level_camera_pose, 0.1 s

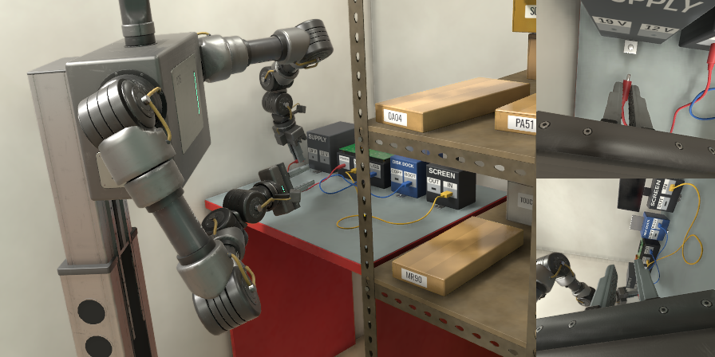R 45 509 1472, 69 -1 73, 28 93 -24, 26. L 43 627 2008, 26 94 22, 55 5 -83, 10. Base. Camera 698, -3 32 95, 100 9 0
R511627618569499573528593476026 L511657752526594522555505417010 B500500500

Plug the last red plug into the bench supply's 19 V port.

L511659759524594526561506421000
